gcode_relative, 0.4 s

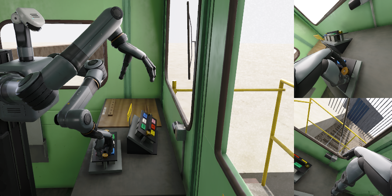R 562 -153 413, 0 0 -100, 100 0 0, 96, tips 17 -13 122, 29 106 123, 6 107 125, -18 107 121. L 427 -178 84, 0 1 -100, -47 -88 -1, 14, tips 17 -25 124, 25 -67 125, 6 -44 75, -13 -40 66. Base. Camera 655 -1095 639, -5 95 -31, 100 6 1

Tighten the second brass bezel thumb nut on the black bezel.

T2 G91 G1 X1.3 Y-0.1 Z-0.8 A0.0 B0.0 C-20.2 S0.0
T2 M100 (thumb) 2.1 -20.5 -6.8
T2 M100 (index) -2.4 20.0 -7.9
T2 M100 (middle) 0.0 -0.3 -2.4
T2 M100 (ring) 0.1 0.1 -2.2
